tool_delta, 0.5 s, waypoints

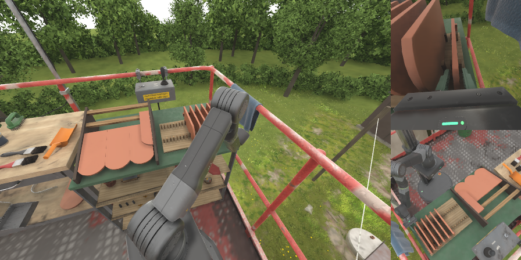R 196 653 749, -24 53 81, 96 0 28, 30. Base. Camera 693, 0 65 76, 100 0 0

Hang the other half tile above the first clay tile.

R509501496500500500470 B500500500
